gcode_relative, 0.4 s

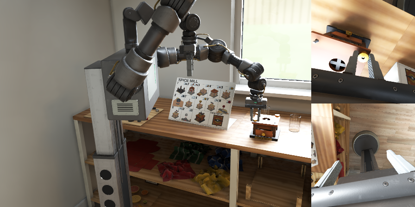R 316 -19 468, 0 0 -100, 0 -100 0, 110. L 652 284 111, 0 0 -100, -98 20 0, 24. Base. Camera 403 -1285 755, -19 93 -33, 98 18 -6

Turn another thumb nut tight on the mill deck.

T2 G91 G1 X0.2 Y0.0 Z0.8 A-0.2 B0.1 C-6.8 S0.2
